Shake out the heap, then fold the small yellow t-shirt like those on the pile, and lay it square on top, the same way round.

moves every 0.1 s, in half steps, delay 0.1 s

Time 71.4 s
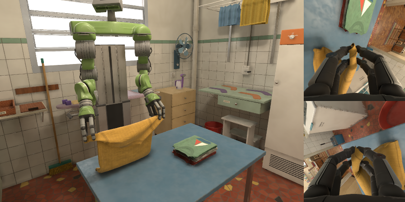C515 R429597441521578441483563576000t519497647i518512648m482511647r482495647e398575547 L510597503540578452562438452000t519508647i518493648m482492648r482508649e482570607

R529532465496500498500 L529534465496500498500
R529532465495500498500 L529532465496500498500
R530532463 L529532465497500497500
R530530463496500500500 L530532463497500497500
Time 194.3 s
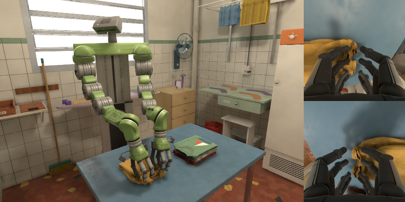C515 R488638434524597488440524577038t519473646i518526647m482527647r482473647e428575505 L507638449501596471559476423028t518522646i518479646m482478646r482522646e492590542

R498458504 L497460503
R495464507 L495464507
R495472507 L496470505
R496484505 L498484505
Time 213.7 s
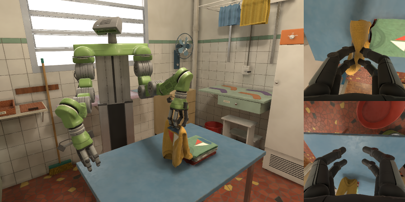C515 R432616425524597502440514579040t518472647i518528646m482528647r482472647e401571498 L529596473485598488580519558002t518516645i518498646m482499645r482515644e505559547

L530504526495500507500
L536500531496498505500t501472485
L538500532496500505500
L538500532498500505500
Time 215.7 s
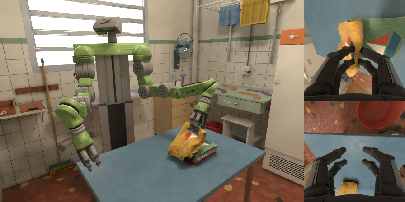C515 R432616425524597502440514579040t518472647i518528646m482528647r482472647e401572498 L561611497464589472572546552002t518516645i518498646m482499645r482515644e522567561

L523520521496500505500
L523522521495500507500
L522522519495500507500
L522524520495500507500
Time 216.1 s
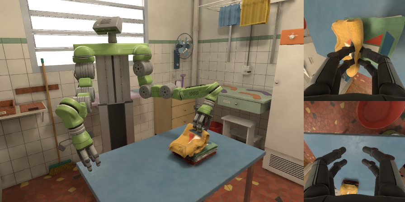C515 R432616425524597502440514579040t518472647i518528646m482528647r482472647e401572498 L565615500460586470570551550002t518516645i518498646m482499645r482515644e526569563

L522522519496500505500
L523524521496498505500
L522522520496498505500
L522524520495500507500
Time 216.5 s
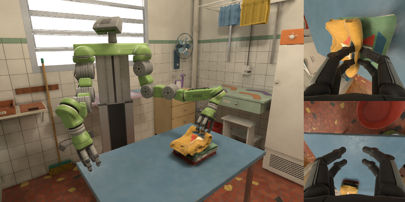C515 R432616425524597502440514579040t518472647i518528646m482528647r482472647e401572498 L570620504456584467568555549002t518515645i518498646m482499645r482515644e530571564

L521524518493500506500
L520526520493500506500
L520524520495500507500
L522524519495500507500
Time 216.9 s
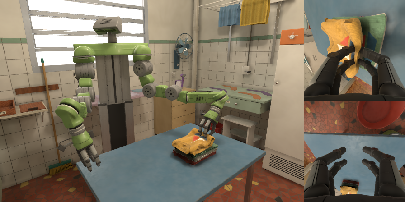C515 R432616425524597502440514579040t518472647i518528646m482528647r482472647e401572498 L575626508451579463565561546002t518515645i518498646m482499645r482515644e535572565

L521524518496498505500
L515520515496498505500
L510512513
L503506508
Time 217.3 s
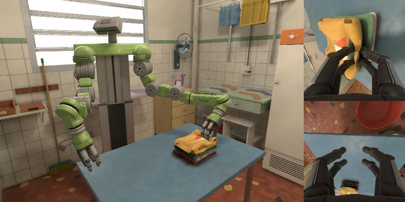C515 R433616425524597502440514579040t518472647i518528646m482528647r482472647e401572498 L578630510449577461562564545002t518515645i518498646m482499645r482515644e540572566

L500502504500500500500
hold
hold
hold
hold
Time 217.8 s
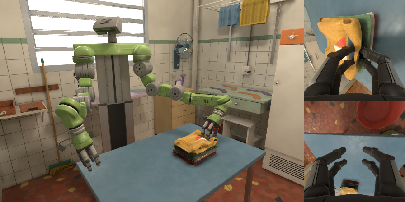C515 R432616425524597502440514579040t518472647i518528646m482528647r482472647e401572498 L579630511449577461562564544002t518515645i518498646m482499645r482515644e540572566

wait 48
Lt500473486i500537471m500535472r500464479
L497502503t500483492i500522484m500520485r500476488
Lt500500499i500495497m500493498r500497499
Lt501509501i500479500m500478501r500509502
Lt501511502i500477501m500476502r500512503
Lt501513503i500477502m500477502r500514503
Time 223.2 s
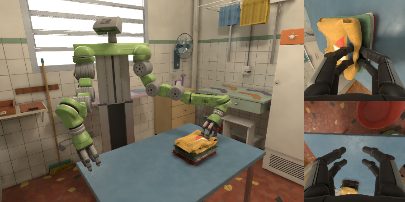C515 R433616425524597502440514579040t518472647i518528646m482528647r482472647e401572498 L579630511449577461562564545019t518518644i518483646m482483646r482518645e540572567

Lt500513503i500490501m500490501r500511502
Lt500512503i500498501m500498501r500510502
L497504501t500511502i500503500m500503500r500509501
L499506502t500511502r500508501
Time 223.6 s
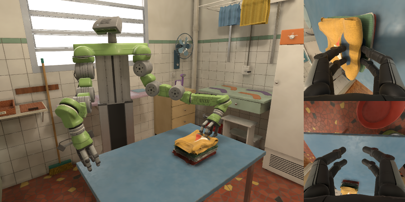C515 R432616425524597502440514579040t518472647i518528646m482528647r482472647e401572498 L579630511449577461562564545034t519523646i518473647m482473647r482525646e540572566

hold
L498508504t500510503r500506502
Lt500504502i500502500m500502500r500501501
L497510503t500498500i500507498m500507498r500494499
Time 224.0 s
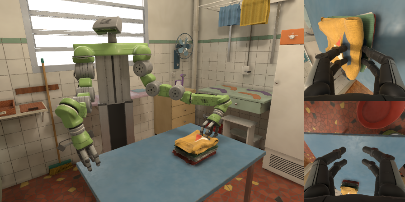C515 R432616425524597502440514579040t518472647i518528646m482528647r482472647e401572498 L579630511449577461562564545033t519524646i518475646m482475646r482526646e541572566

L497510503t500493498i500512497m500512497r500488497
Lt500496499i500509498m500509498r500492498
Li500503500m500503500r500497500
L496500500t500501502
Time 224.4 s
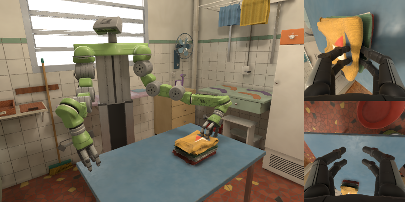C515 R433616425524597502440514579040t518472647i518528646m482528647r482472647e401572498 L579632511449577461562564545016t519517644i518485644m482484644r482517644e541573567

Lt500502502i500498501
Lm500499501r500502501
Li500499501
Li500499501m500499501r500502501
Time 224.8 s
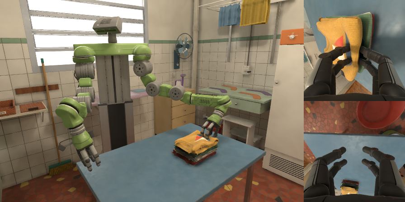C515 R432616425524597502440514579040t518472647i518528646m482528647r482472647e401572498 L579631511449577461562564545017t519516645i518482646m482483646r482517645e541572566

L498500504t500507502i500496501m500495501r500506502
L504500506t500512502i500490501m500490501r500511502
L509500510t500515502i500488501m500488501r500513502
L511500514t500515502r500514502
L513502515t500516502i500494500m500494500r500513501
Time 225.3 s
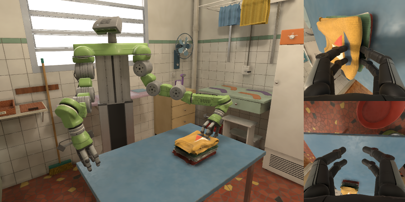C515 R432616425524597502440514579040t518472647i518528646m482528647r482472647e401572498 L581631513449577461562564545035t519523645i518472647m482472647r482526646e542571567

L513502515t500514502
L514494513t500502500r500502500
L511494514t500497500r500498500
L512492512
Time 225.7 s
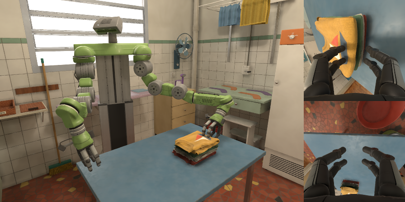C515 R433616425524597502440514579040t518472647i518528646m482528647r482472647e401572498 L584631515449577461562564545048t519533647i518469647m482469647r482532647e545570568

L513492515
L515490515
L517488516
L517482516501500498500
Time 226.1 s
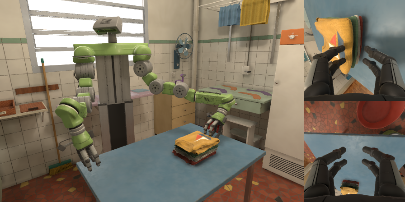C515 R433616425524597502440514579040t518472647i518528646m482528647r482472647e401572498 L588630518449577461562564545046t519531647i518469647m482469647r482531647e548568568

L514478517
L513476519502500496500
L515472520502500496500
L513470519503500497500e507486503
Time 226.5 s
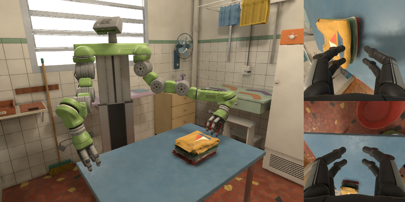C515 R432616425524597502440514579040t518472647i518528646m482528647r482472647e401572498 L592625521451578461563563545046t519531647i518469647m482469647r482531647e550564570

L511468516503500497500
L509468515504500495500
L507466514e501488503
L504468515502502496500e499492502
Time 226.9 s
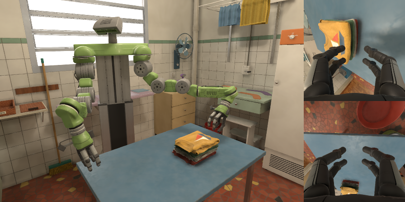C515 R433616425524597502440514579040t518472647i518528646m482528647r482472647e401572498 L595619524453580463565560547046t519531647i518469647m482469647r482531647e551561571

L503470512502502495500e500492500
L502474510e500490500
L499482506503500499500
hold
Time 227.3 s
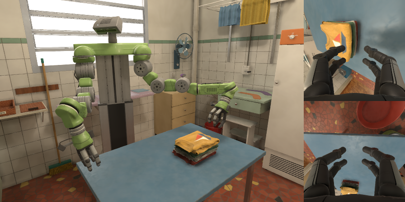C515 R432616425524597502440514579040t518472647i518528646m482528647r482472647e401571498 L596614526454582465567558547046t519531647i518469647m482469647r482531647e550560571

L497494501
hold
L497496503
hold
Rt500496500i500504500m500504500r500497500 L497496503501500498500t500503500i500496500m500496500r500504500
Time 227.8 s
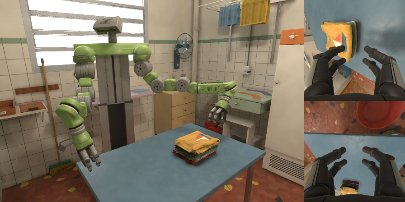C515 R433616425524597502440514579040t518472647i518528646m482528647r482472647e401571498 L596614526454582465567558548046t519531647i518469647m482469647r482531647e551559571

Rt500491500i500509500m500510500r500491500 L498492505502500496500t500509500i500491500m500491500r500509500
Rt500485500i500514500m500515500r500486500 L498484510505500493500t500514500i500485500m500485500r500515500
Rt500483500i500517500m500518500r500482500 L497478512507500490500t500517500i500482500m500482500r500518500
Rt500483500i500518500m500517500r500482500 L496474514507500488500t500514500i500485500m500485500r500515500
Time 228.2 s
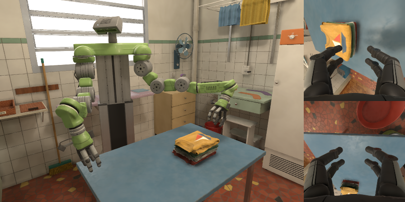C515 R433616425524597502440514579066t518458647i518540647m482541647r482460647e401571498 L596612528458585468569553549072t519544647i518456647m482456647r482544647e548559571

Rm500512500 L498472514509500489500
L497472516509500489500
L498474514509500489500
L497474516509500489500
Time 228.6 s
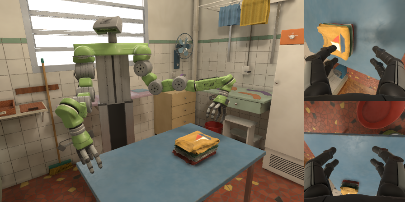C515 R432616425524597502440514579090t518447647i518553647m482552647r482447647e401571498 L597606531466590474573543553089t519553647i518447647m482447647r482553647e545557572

L498472514509500489500
L496474514509500489500
L496474514509500489500
L497474516510500487500
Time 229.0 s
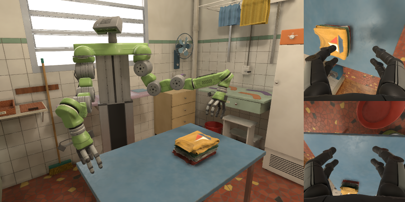C515 R433616425524597502440514579090t518447647i518553647m482553647r482447647e401571498 L597602534473594479576534555089t519553647i518447647m482447647r482553647e541555572

L499474517510502487500
L498472514509500489500
L498474514509500489500
L499474513509500489500
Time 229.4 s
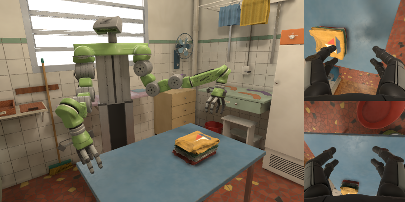C515 R433616425524597502440514579090t518447647i518553647m482553647r482447647e401571498 L597596537483598486579522557089t519553647i518447647m482447647r482553647e538554572

L497480512506500492500
L496486509504500495500
L498492505
L499496502501500498500
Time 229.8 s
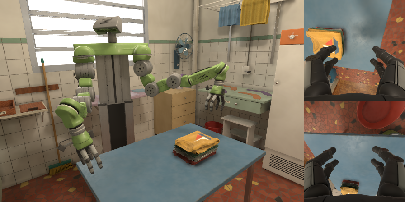C515 R432616425524597502440514579090t518447647i518553647m482553647r482447647e401571498 L597594539486598489579518558089t519553647i518447647m482447647r482553647e536553572

L497498501
hold
hold
hold
hold
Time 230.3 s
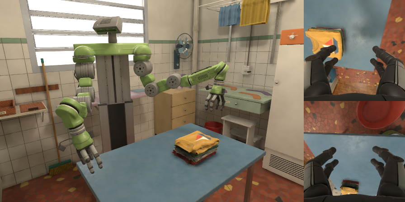C515 R433616425524597502440514579090t518447647i518553647m482553647r482447647e401571498 L597594539486598489580517558089t519553647i518447647m482447647r482553647e536553572

hold
R496500500
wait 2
R497498503
hold
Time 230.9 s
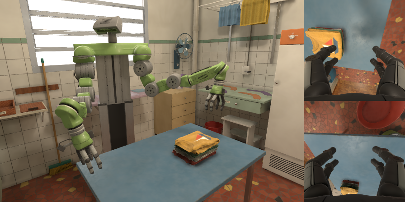C515 R432616425524597502440514579090t518447647i518553647m482553647r482447647e401571498 L597594539486598489580517558089t519553647i518447647m482447647r482553647e536553572

hold
hold
hold
hold
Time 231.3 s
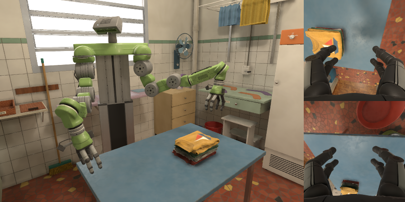C515 R432616425524597502440514579090t518447647i518553647m482553647r482447647e401571498 L597594539486598489580517558089t519553647i518447647m482447647r482553647e536553572

hold
hold
hold
hold
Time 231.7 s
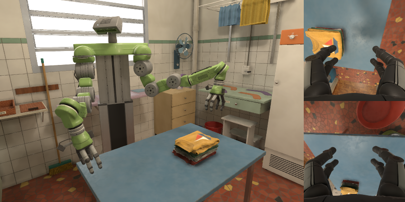C515 R432616425524597502440514579090t518447647i518553647m482553647r482447647e401571498 L597594539486598489580517558089t519553647i518447647m482447647r482553647e536553572

done
